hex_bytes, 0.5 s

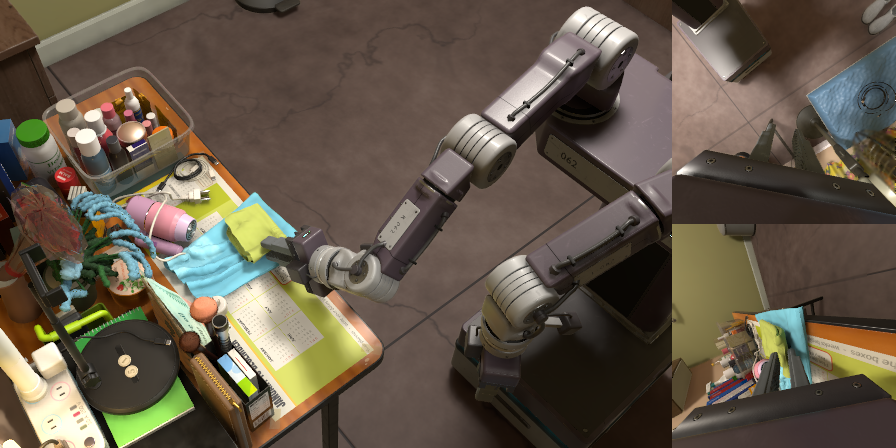R -112 1146 750, -65 52 55, 32 85 -42, 16. L 221 1041 451, 0 100 0, -16 0 -99, 30. Camera 1905, 0 82 57, 100 0 0

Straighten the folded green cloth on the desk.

8057C26F57A280C802CCC800800800800800800B91
